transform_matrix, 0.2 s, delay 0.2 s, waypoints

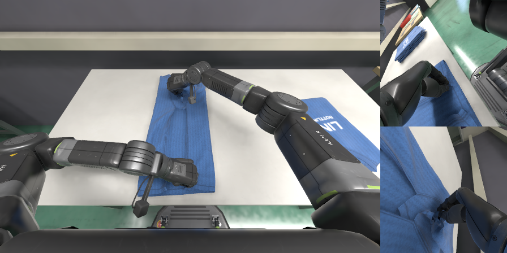R 651 70 36, 47 -1 -88, 9 100 4, 0, tips 14 41 125, 24 50 126, 2 49 126, -13 47 122, -28 49 109. L 206 15 25, 0 -2 -100, 1 100 -2, 0, tips 15 -40 125, 21 -53 127, 5 -49 126, -12 -47 122, -28 -49 110. Base. Head 0 52. Camera 102 1 534, 56 0 -83, 0 -100 0
right matrix: -0.877 0.090 0.472 0.651 0.099 0.995 -0.006 0.070 -0.470 0.041 -0.882 0.036; gripper: 0.000; thumb: 0.014 0.041 0.125; index: 0.024 0.050 0.126; middle: 0.002 0.049 0.126; ring: -0.013 0.047 0.122; little: -0.028 0.049 0.109
left matrix: -1.000 0.007 -0.005 0.206 0.007 1.000 -0.022 0.015 0.004 -0.022 -1.000 0.025; gripper: 0.000; thumb: 0.015 -0.040 0.125; index: 0.021 -0.053 0.127; middle: 0.005 -0.049 0.126; ring: -0.012 -0.047 0.122; little: -0.028 -0.049 0.110
base: 0.000 0.000 0.000
head: 0.002 0.906

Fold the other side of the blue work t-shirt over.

right matrix: -0.877 0.089 0.473 0.653 0.098 0.995 -0.006 0.072 -0.471 0.041 -0.881 0.037; thumb: 0.016 0.041 0.122; index: 0.021 0.055 0.125; middle: 0.003 0.056 0.125; ring: -0.013 0.058 0.123; little: -0.029 0.063 0.110
left matrix: -1.000 0.007 0.003 0.206 0.007 1.000 -0.003 0.019 -0.003 -0.003 -1.000 0.025; thumb: 0.017 -0.051 0.118; index: 0.021 -0.051 0.124; middle: 0.004 -0.054 0.124; ring: -0.013 -0.060 0.123; little: -0.030 -0.061 0.111
head: 0.002 0.905
